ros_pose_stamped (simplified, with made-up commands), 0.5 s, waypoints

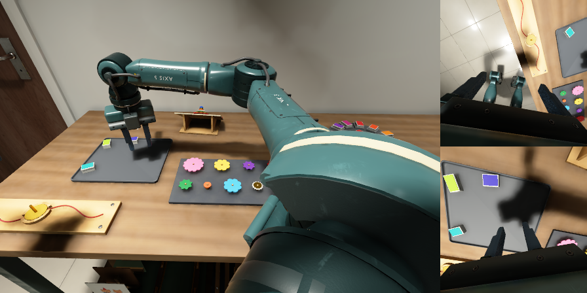R 538 -308 60, 3 -3 -100, -51 -86 1, 37. L 462 4 225, 0 0 -100, 0 -100 0, 110. Base. Head -54 37. Camera 81 -70 397, 47 -65 -60, -81 -59 0
right_pose: {position: {x: 0.5384, y: -0.3082, z: 0.0602}, orientation: {x: 0.964, y: -0.265, z: 0.019, w: 0.008}}
right_gripper: {position: 0.0373}
left_pose: {position: {x: 0.4621, y: 0.0042, z: 0.2249}, orientation: {x: -1.000, y: 0.000, z: 0.000, w: 0.000}}
left_gripper: {position: 0.1100}
base: {forward: 0.0000, left: 0.0000, turn_left: 0.000}
head: {pan: -0.941, tilt: 0.644}

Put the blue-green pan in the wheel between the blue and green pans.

right_pose: {position: {x: 0.6077, y: -0.2070, z: 0.0532}, orientation: {x: 0.969, y: -0.249, z: 0.002, w: -0.002}}
left_pose: {position: {x: 0.4620, y: 0.0042, z: 0.2248}, orientation: {x: -1.000, y: 0.000, z: 0.000, w: 0.000}}
base: {forward: 0.0001, left: 0.0002, turn_left: 0.000}
